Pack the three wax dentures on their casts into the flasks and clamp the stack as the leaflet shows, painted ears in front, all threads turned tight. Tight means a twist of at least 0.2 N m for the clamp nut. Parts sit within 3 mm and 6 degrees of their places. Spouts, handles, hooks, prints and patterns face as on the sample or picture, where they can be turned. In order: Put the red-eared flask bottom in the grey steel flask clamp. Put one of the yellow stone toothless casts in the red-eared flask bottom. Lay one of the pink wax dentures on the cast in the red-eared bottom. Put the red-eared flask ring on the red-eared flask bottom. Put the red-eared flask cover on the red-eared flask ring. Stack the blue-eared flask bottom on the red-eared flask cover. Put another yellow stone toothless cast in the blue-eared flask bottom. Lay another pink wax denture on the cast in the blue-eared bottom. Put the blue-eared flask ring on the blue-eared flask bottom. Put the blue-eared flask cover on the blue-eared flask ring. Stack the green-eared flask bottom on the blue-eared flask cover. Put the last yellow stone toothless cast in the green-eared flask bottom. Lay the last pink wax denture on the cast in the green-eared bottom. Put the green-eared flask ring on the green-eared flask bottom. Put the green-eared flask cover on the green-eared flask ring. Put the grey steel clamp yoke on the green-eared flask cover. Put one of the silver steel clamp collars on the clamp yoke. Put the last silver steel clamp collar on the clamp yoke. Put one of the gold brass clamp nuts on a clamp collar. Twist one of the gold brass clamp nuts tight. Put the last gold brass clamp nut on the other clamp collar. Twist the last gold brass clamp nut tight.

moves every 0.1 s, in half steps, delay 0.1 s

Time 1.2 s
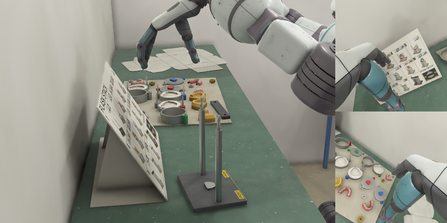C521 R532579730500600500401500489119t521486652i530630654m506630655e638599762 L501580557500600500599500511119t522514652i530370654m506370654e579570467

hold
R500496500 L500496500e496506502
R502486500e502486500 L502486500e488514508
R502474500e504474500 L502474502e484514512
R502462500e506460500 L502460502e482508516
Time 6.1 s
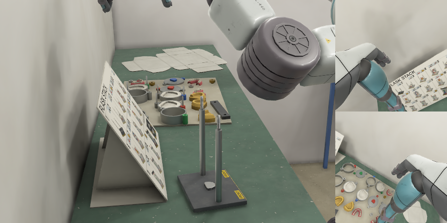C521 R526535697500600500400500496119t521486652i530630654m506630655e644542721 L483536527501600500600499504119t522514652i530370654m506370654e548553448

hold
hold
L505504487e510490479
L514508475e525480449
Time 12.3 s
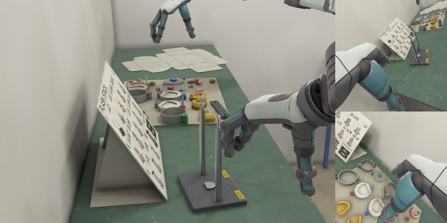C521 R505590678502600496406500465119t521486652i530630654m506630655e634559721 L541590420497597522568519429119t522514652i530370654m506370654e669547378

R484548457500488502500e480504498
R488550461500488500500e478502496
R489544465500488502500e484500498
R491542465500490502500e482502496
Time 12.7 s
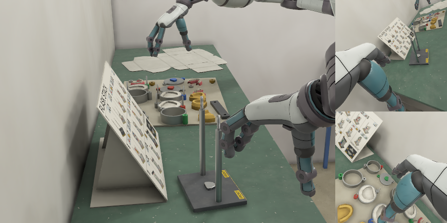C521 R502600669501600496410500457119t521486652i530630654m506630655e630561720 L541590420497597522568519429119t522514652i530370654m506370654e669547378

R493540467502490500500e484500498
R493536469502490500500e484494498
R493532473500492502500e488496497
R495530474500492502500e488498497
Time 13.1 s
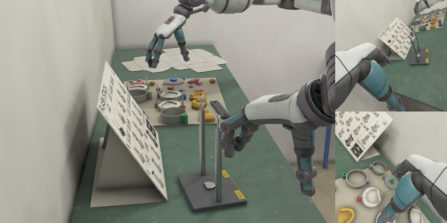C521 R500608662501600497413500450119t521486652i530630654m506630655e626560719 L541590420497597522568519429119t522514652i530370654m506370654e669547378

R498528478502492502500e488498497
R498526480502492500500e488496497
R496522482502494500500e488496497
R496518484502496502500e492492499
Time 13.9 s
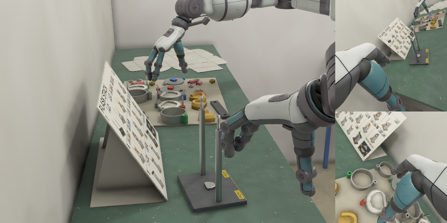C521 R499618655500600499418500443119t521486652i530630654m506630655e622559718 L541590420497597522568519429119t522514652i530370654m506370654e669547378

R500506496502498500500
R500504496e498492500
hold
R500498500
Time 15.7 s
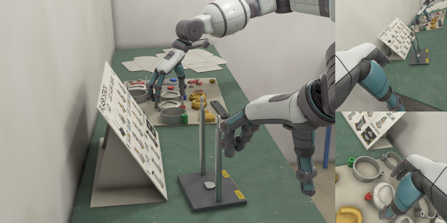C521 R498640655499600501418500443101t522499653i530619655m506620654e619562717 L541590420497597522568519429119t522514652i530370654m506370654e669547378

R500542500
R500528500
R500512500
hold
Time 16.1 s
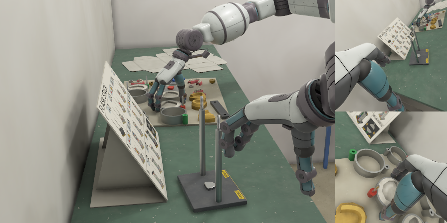C521 R498648655499600500418500443102t521497654i530619655m506620654e618564717 L541590420497597522568519429119t522514652i530370654m506370654e669547378

hold
Rm500498500
Rt500503500i500496500m500495500
R500502500m500495500
Rt500503500i500497500m500495500
Rt500503500i500496500m500495500
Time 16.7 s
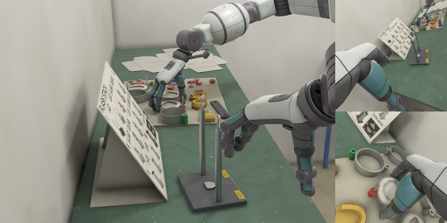C521 R498648655499600501418500443096t522499654i530616655m506616654e618564717 L541590420497597522568519429119t522514652i530370654m506370654e669547378

Rm500495500
Rt500503500i500496500m500495500
Ri500496500m500501500
Rt500498500i500496500m500501500
Rt500505500i500498500m500497500
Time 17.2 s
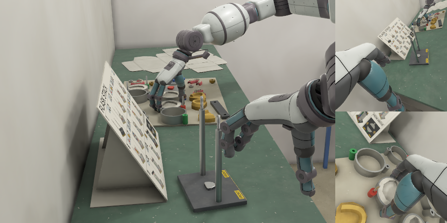C521 R498648655499600501418500443088t522502654i530611655m506611655e618564717 L541590420497597523568519429119t522514652i530370654m506370654e669547378

Rt500519500i500490500m500492499
Rt501532499i500481500m500488499
R500498500500502500500t501534498i500478499m500488499
R498494500500510500500t501535497i499477499m500486499
R498490500500522500500t502535497e504490502
R496488500500530500500m501487498
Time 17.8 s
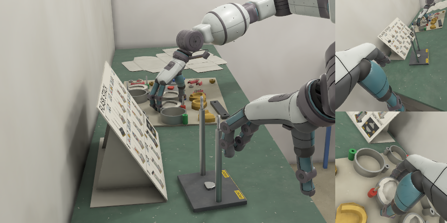C521 R498648655500600501416500445083t521505654i530609655m505608655e618564717 L541590420497597522568519429119t522514652i530370654m506370654e669547378

R494488501500534500500
R494494503500536500500
R494494501500536500500
R492496501500536500500
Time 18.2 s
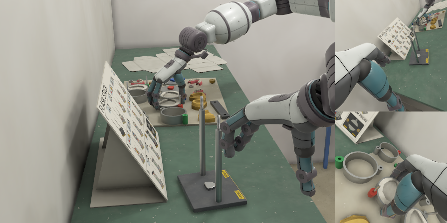C521 R497646656500600500406500467083t522505654i530609655m506608655e618563717 L541590420497597522568519429119t522514652i530370654m506370654e669547378

R492498501502536502500
R492498503502536502500
R492496503500538500500
R492498503500538500500
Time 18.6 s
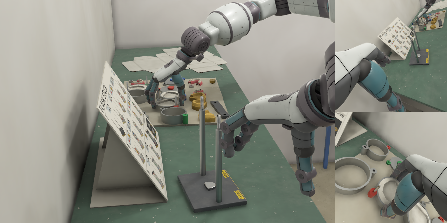C521 R495646656500600501400500493083t522505654i530609655m506608655e617564717 L541590420497597522568519429119t522514652i530370654m506370654e669547378

R492500503500536500500e477498492
R492502503500536500500
R494500501500536500500
R496506500502532500500
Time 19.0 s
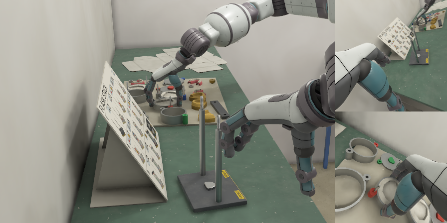C521 R493646657500600500402500520083t522505654i530609655m506608655e613564715 L541590420497597522568519429119t522514652i530370654m506370654e669547378

R496508500502524500500
R498506500500512500500
R500504502500504500500
hold
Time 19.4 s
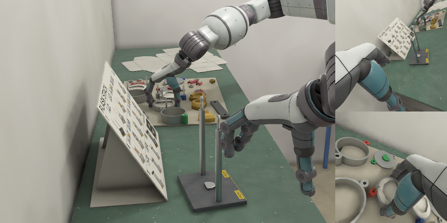C521 R493648657500600500407500538083t522505654i530609655m506608655e609565714 L541590420497597522568519429119t522514652i530370654m506370654e669547378

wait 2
Rt501527499i499483499m501490499
Rt500509500i500494500m500497500
Rt500499500i500501500m500501500
hold
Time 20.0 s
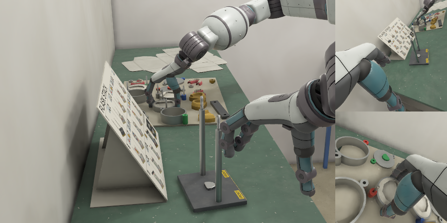C521 R493648657500600500407500538085t521504654i530609655m506609655e609566714 L541590420497597522568519429119t522514652i530370654m506370654e669547378

Ri500501500m500501500
Rt500500501i500501500m500501500
Rt500498500i500503500m500503500
Rt500493500i500508500m500509500
hold
R500502500t500496500
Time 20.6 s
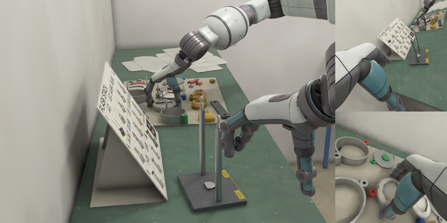C521 R493648657500600500407500538099t522497654i530617655m505616655e609566714 L541590420497597522568519429119t522514652i530370654m506370654e669547378

R500502500500498500500t500501500
R500500500500484500500
R502500500500468500500
R502500500500448500500
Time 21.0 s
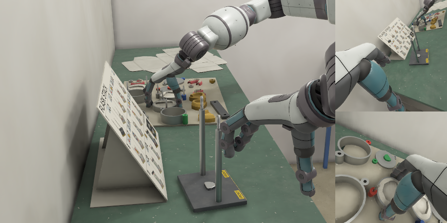C521 R493648657500600501405500530102t522497654i530619655m505619655e609566714 L541590420497597523568519429119t522514652i530370654m506370654e669547378

R502500500500434500500
R500498502500432502500e525486510
R500498502498436502500
R500498500498440500500
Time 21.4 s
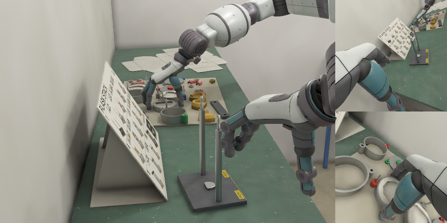C521 R493648657499600502401499485102t522497654i530619655m505619655e615564716 L541590420497597523568519429119t522514652i530370654m506370654e669547378

R500500500498442500500
R500498500498444500500e490494497
R500500502500448500500
R500498500500454500500
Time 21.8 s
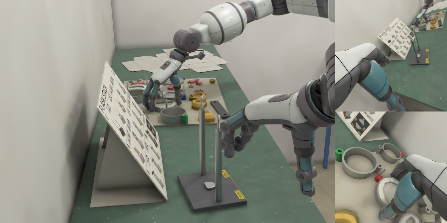C521 R493648657499600501416499446102t522497654i530619655m505619655e615563716 L541590420497597523568519429119t522514652i530370654m506370654e669547378

R500500498498468498500
R500500500498484498500
R500500502500496500500
R500500500
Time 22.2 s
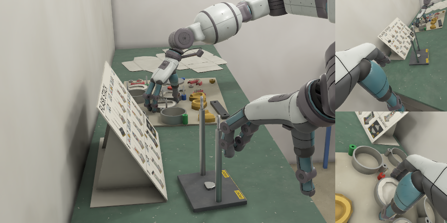C521 R493648657499600500428499431102t522497654i530619655m505619655e612563715 L541590420497597522568519429119t522514652i530370654m506370654e669547378

hold
R500500500t500501500i500497500m500497500
Rt500503500i500496500m500495500
Ri500496500
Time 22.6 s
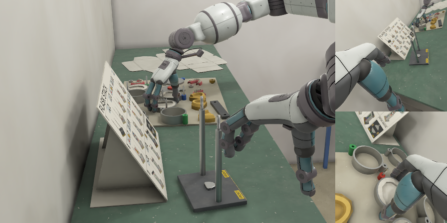C521 R493648657498600501428499431099t522498654i530617655m505617655e612563715 L541590420497597522568519429119t522514652i530370654m506370654e669547378

Ri500496500m500495500
Rt500502499i500496500m500495500
Ri500496500m500495500
R500502500t500503500i500501500m500495500
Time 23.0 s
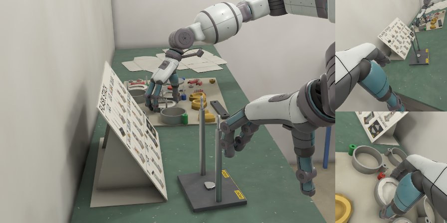C521 R493648657498600501428499431090t522501653i530612655m506611655e612563715 L541590420497597522568519429119t522514652i530370654m506370654e669547378

Rt499505500m501500500
Rt499505500m500501500
Rt500506500i500496500m500497499
Rt501518500i499487500m500491499
Rt501531499i499479500m500487499
R500494500t502534498i499478500m500486499
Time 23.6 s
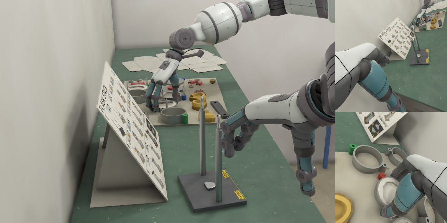C521 R493648657498600501428499431085t522505653i530611655m506610654e612564715 L541590420497597522568519429119t522514652i530370654m506370654e669547378

R500488500t502536497i499477499m501485499
R500474500m501485498
R500458500
R500452500
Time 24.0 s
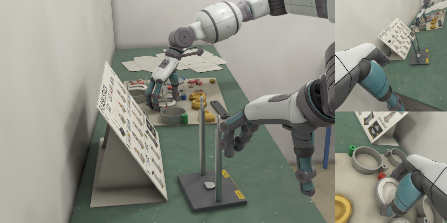C521 R493646657499600501428499431083t522506654i530610655m505608655e613563715 L541590420497597522568519429119t522514652i530370654m506370654e669547378

R500460500
R500476500
hold
hold
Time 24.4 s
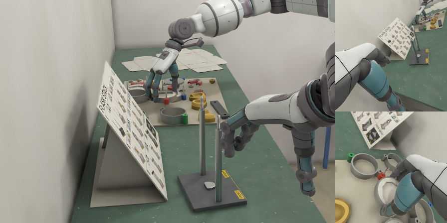C521 R494638657498600501428499431083t522505654i530610655m505608655e614562716 L541590420497597523568519429119t522514652i530370654m506370654e669547378

hold
hold
R500486500
R502470496
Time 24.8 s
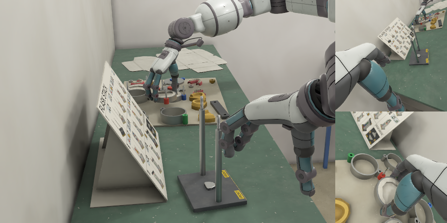C521 R493638657499600501428499431083t522505654i530610655m505608655e614562716 L541590420497597522568519429119t522514652i530370654m506370654e669547378

R506450477500496500500
R510436455500492500500e494480499
R513434430500486500500
R515438412500480500500
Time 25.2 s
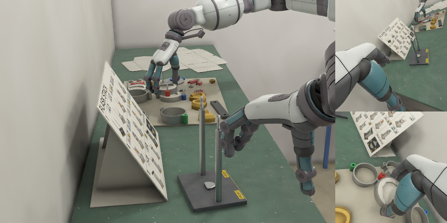C521 R495627651498600501430499428083t522505654i530610655m505608655e614560716 L541590420497597522568519429119t522514652i530370654m506370654e669547378

R519448404500474498500
R520454402500468498500
R520460402500464498500t501536496e448488477
R519460404500462500500e443486473
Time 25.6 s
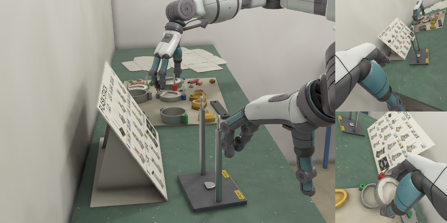C521 R499617631498600501447500415083t522505654i530610655m505608655e607557713 L541590420497597522568519429119t522514652i530370654m506370654e669547378

R518460402500462500500e445486473
R520462402500462498500e439492468
R518458402500462498500e436490464
R519462404500462498500e436486460
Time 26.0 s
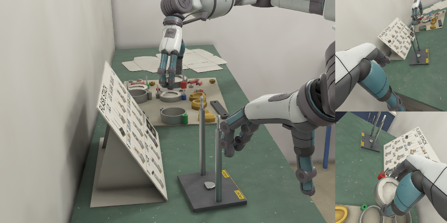C521 R503609610498600501472500404083t522506653i530610655m505608655e595555708 L541590420497597522568518429119t522514652i530370654m506370654e669547378

R518458402498462500500e435482456
R520460402498464500500
R521462404500464498500
R518458402500462498500e425486437
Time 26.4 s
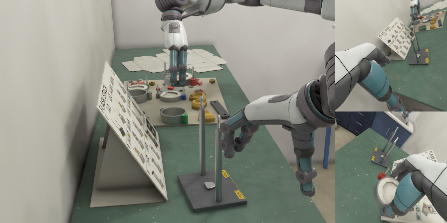C521 R507600589498600500500500400083t522506653i530610655m505608655e582552698 L541590420497597522568518429119t522514652i530370654m506370654e669546378

R518462402500462500500e427482433
R518462402500462500500e431482430
R521458404500464500500e432482424
R520462402500464498500e434482418
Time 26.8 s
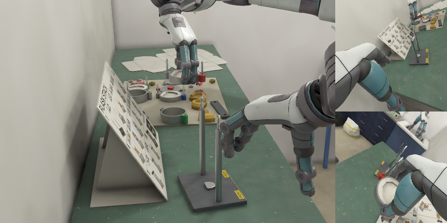C521 R511592568498600500528500404083t522506653i530610655m505608655e566549685 L541590420497597522568518429119t522514652i530370654m506370654e669547378

R520466402500462498500e435484412
R520470400500462500500e436490406
R520476398500464500500e440488399
R520480396500464500500e446486397
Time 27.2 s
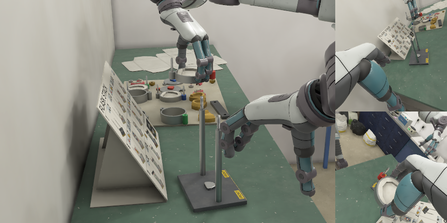C521 R515586547499600500553501415083t522506653i530610655m505608655e552546666 L541590420497597522568518429119t522514652i530370654m506370654e669547378

R522482393500468500500e452490396
R524492393500474500500t500536496e455496392
R522502393500480500500e464498399
R520512402500486500500e471502406
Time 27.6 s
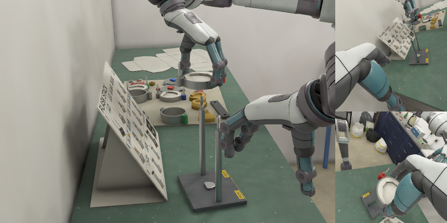C521 R520583524499600500570501429083t522506653i530610655m505608655e542544644 L541590420497597522568518429119t522514652i530370654m506370654e669547378

R514510438500492500500e485504445
Re496500484
hold
R501498506
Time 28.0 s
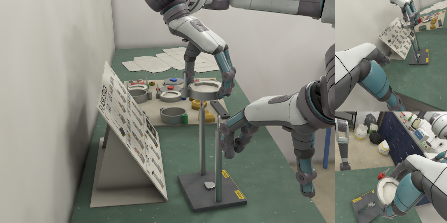C521 R522585513499600501574501433083t521506653i530610655m505608655e538544630 L541590420497597523568519429119t522514652i530370654m506370654e669547378

hold
hold
R501502486
R504510476498500500500
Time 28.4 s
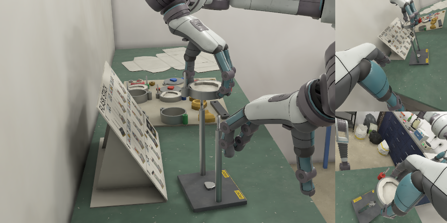C521 R522585513499600500574501433083t521506653i530610655m505608655e538544631 L541590420497597522568519429119t522514652i530370654m506370654e669547378

R505530471
R503554474e494524484
R500582484e495536492
R499600494e496550498
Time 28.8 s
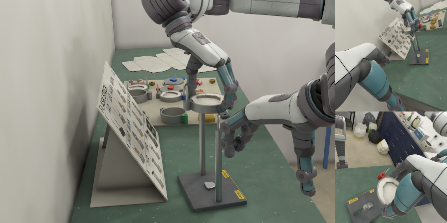C521 R523593508499600499574500433083t521506653i530610655m505608655e537547627 L541590420497597522568519429119t522514652i530370654m506370654e669547378

R500610500e498558504
R500608502e500558504
R502610500e502558502
R502610500e502558500
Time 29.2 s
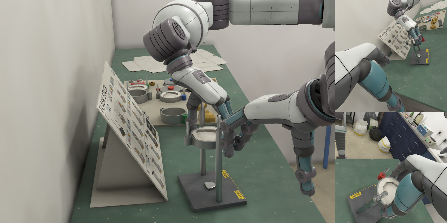C521 R522617507499600500574500433083t521506653i530610655m505608655e536559627 L541590420497597522568519429119t522514652i530370654m506370654e669547378

R502602500e502550496
R500592500e504548498
R500564498e504534498
R500540500e502522498
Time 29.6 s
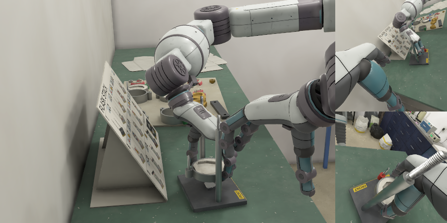C521 R522638507500600500574500433083t521506653i530610655m505608655e537570626 L541590420497597522568519429119t522514652i530370654m506370654e669547378

R500516500e502510502
Re500500500
hold
hold
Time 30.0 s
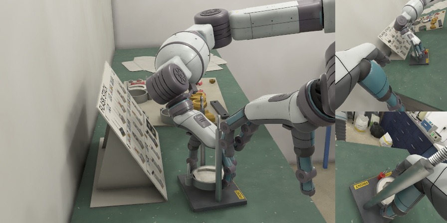C521 R522642507499600499574500433083t521506653i530610655m505608655e537573626 L541590420497597522568519429119t522514652i530370654m506370654e669547378

R502504500498500500500
R504510502t502536496
R504516502
R500514500
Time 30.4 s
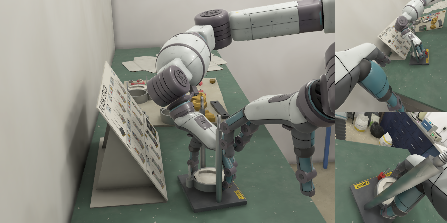C521 R523644507499600499574500433083t521506653i530610655m505608655e537574626 L541590420497597523568519429119t522514652i530370654m506370654e669547378

R500514500
R500510500
R502506500
R500500500
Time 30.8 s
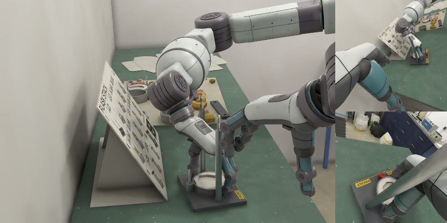C521 R523647507499600499574500433083t521506653i530610655m505608655e537576626 L541590420497597523568519429119t522514652i530370654m506370654e669547378

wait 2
R500502500t502527499i499483500m501489499
R500500500t500509500i500494500m500496500
Rt499500500i500501500m500501500
Rt499500500
Rt500501500i500501500m500501500
Rt500501500i500501500m500501500
Rt500498500i500503500m500503500
Rt500494500i500507500m500508500
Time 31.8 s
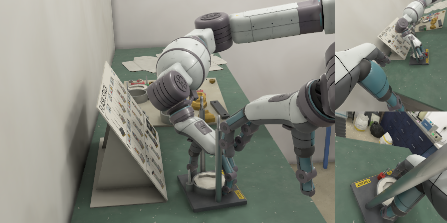C521 R523647507499600499574500433088t521503653i530612655m505610655e537577626 L541590420497597522568519429119t522514652i530370654m506370654e669547378

Rt500493500i500508500m501508500
Rt500496500i500504500m501505500
Rt501500500
Rt500501500i500498500
Rt500501500
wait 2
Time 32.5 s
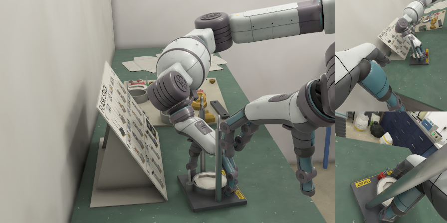C521 R523647507499600499574500433100t521497653i530618655m506618655e537576626 L541590420497597522568519429119t522514652i530370654m506370654e669547378

hold
R500498500
R500488500
R500472500e498482502
R500446500e496466504
R500420500e497456506
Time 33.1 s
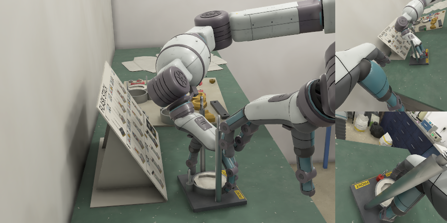C521 R523642507499600499574500433100t521497653i530618655m506618655e537575626 L541590420497597523568519429119t522514652i530370654m506370654e669547378

R500402500e497450506
R500392500e496444504
R500388500e498442504
R500388500500500498500e498442500
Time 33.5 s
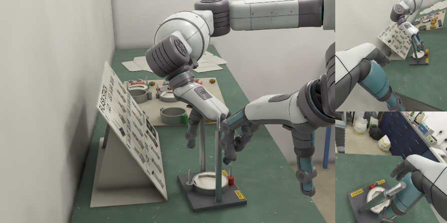C521 R523621507499600498574500433100t521497653i530618655m506618655e536564627 L541590420497597523568519429119t522514652i530370654m506370654e669547378

R500388500e500442498
R498390504e502446502
R498390516e505444510
R500404536e508454523
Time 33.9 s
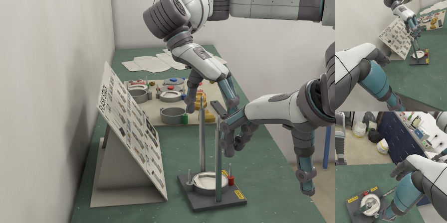C521 R523597508499600498574499433100t521497653i530618655m506618655e536552628 L541590420497597523568519429119t522514652i530370654m506370654e669547378

R500428566500502500500e518464557
R501454592500504500500e524482578
R503482610502508498500e531498595
R501500612502510498500e538504601
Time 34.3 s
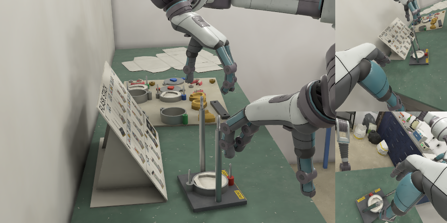C521 R523583523499600498573499431101t521497653i530618655m506618655e540544639 L541590420497597523568519429119t522514652i530370654m506370654e669547378

R501512612500512498500e544512604
R503516610500514498500e550514604
R503520610502516498500e556514601
R503524610502516500500e560520597
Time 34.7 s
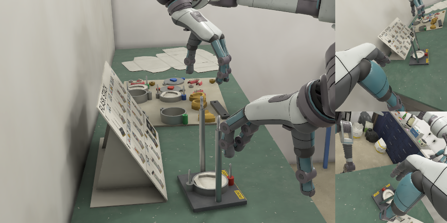C521 R524586547499600498565499424101t521497653i530618655m506618655e549546661 L541590420497597523568519429119t522514652i530370654m506370654e669547378

R501530610502516500500e563522592
R501534608500516498500e567520586
R500536606500516498500e570518582
R502538604502516500500e572518575
